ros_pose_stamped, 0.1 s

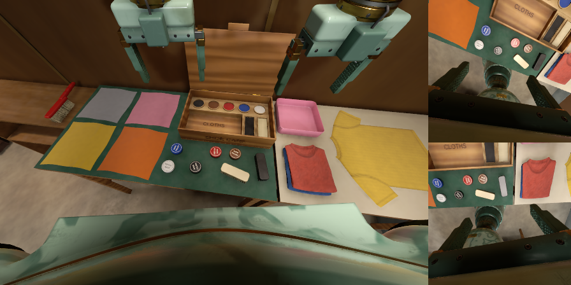R 356 -207 1192, 0 0 -100, 0 -100 0, 110. L 406 71 1193, 0 0 -100, 0 -100 0, 110. Base. Head -3 60. Camera 122 -3 1387, 50 -2 -87, -5 -100 0
right_pose: {position: {x: 0.3560, y: -0.2069, z: 1.1917}, orientation: {x: -1.000, y: 0.000, z: 0.001, w: 0.000}}
right_gripper: {position: 0.1100}
left_pose: {position: {x: 0.4061, y: 0.0714, z: 1.1931}, orientation: {x: -1.000, y: -0.001, z: 0.001, w: 0.000}}
left_gripper: {position: 0.1100}
base: {forward: 0.0000, left: 0.0000, turn_left: 0.000}
head: {pan: -0.046, tilt: 1.049}

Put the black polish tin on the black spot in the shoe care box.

right_pose: {position: {x: 0.3575, y: -0.2070, z: 1.1672}, orientation: {x: -1.000, y: 0.000, z: 0.001, w: 0.000}}
left_pose: {position: {x: 0.4067, y: 0.0713, z: 1.1687}, orientation: {x: -1.000, y: 0.000, z: 0.000, w: 0.000}}
base: {forward: 0.0001, left: 0.0000, turn_left: 0.000}
head: {pan: -0.046, tilt: 1.047}
